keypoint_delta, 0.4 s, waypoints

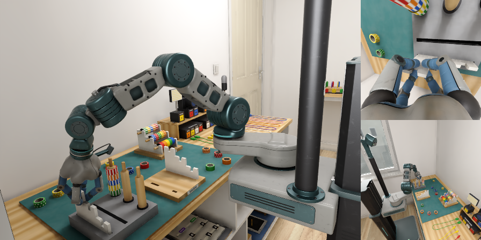R -330 396 667, -27 94 21, 9 24 -97, 13, tips 0 -16 155, 16 0 155, 0 16 156, -15 0 156. Base. Camera 1294, -2 26 97, 100 7 0

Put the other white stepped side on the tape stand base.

R500479500501504488499498513t500512494i481500489m500481489r520500488 B500500500
